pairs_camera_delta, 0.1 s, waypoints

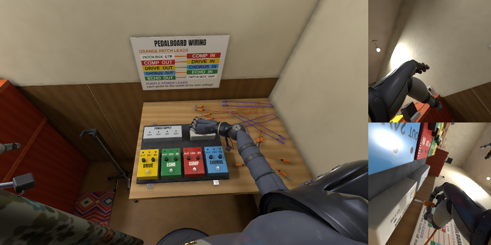R 57 -3 825, -37 -43 82, -92 27 -27, 2, tips 18 34 106, 20 57 109, 7 45 62, -10 43 55, -22 42 51. L -448 9 396, -34 -30 89, 20 90 38, 96, tips 15 12 123, 21 -106 124, 4 -106 125, -13 -107 122, -28 -104 102. Base. Head -23 51. Camera 748, 0 -63 -77

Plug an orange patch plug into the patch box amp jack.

R: position x=+1 y=+6 z=+2 rotation rx=-0.1 ry=+0.1 rz=-0.1 grip=-2 thumb thumb_x=+2 thumb_y=+9 thumb_z=-4 index index_x=+1 index_y=-10 index_z=-6 middle middle_x=+0 middle_y=+0 middle_z=+0 ring ring_x=+0 ring_y=+0 ring_z=+0 little little_x=+0 little_y=+0 little_z=+0 | L: position x=+0 y=+0 z=+0
